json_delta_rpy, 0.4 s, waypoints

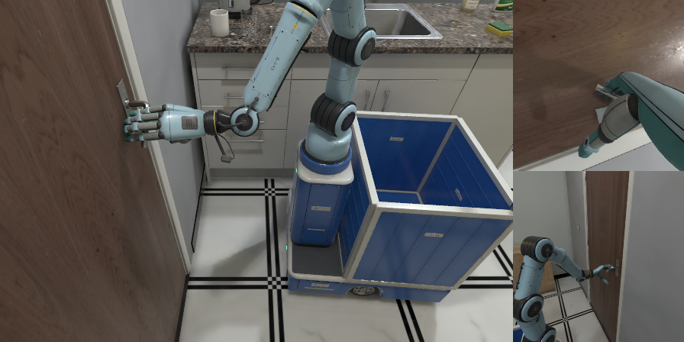R 783 304 930, 80 -31 -51, 58 61 54, 114, tips 18 -13 147, 25 121 149, 5 123 149, -15 125 145, -33 123 122. Camera 449 968 1464, 5 -72 -69, -100 -8 1

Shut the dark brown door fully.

{"arm": {"position": {"x": -0.4, "y": 11.9, "z": 7.8}, "rotation": {"roll": 6.5, "pitch": 1.2, "yaw": -0.4}, "thumb": {"thumb_x": -0.2, "thumb_y": 0.3, "thumb_z": 0.1}, "index": {"index_x": -0.6, "index_y": -12.4, "index_z": 2.9}, "middle": {"middle_x": -2.0, "middle_y": 8.0, "middle_z": -1.0}, "little": {"little_x": 0.0, "little_y": -0.3, "little_z": 0.1}}}
